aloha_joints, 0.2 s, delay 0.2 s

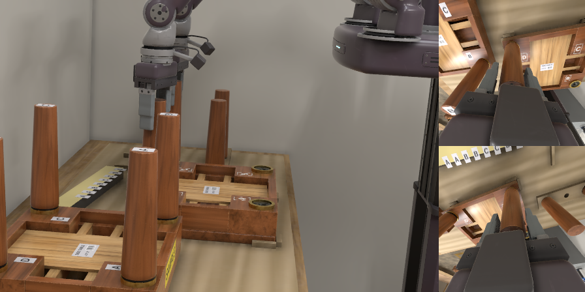R joints -19 54 23 60 0 42 28, 536 -21 1093, 0 0 -100, -16 -99 0, 56. L joints 10 52 20 70 0 38 -30, 536 273 1093, 0 0 -100, -35 -94 0, 56. Torso joints 976. Base. Camera 329 1748 1391, 5 -97 -22, -100 -6 6
[0.174, 0.916, 0.344, 1.226, 0.000, 0.655, -0.526, 0.59, -0.338, 0.946, 0.398, 1.053, 0.003, 0.740, 0.496, 0.59, 0.976, 0.000, 0.000, 0.000]

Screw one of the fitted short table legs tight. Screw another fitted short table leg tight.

[0.173, 0.916, 0.347, 1.219, 0.000, 0.661, 0.399, 0.59, -0.337, 0.949, 0.397, 1.050, 0.005, 0.742, -0.425, 0.59, 0.976, 0.000, 0.000, 0.000]
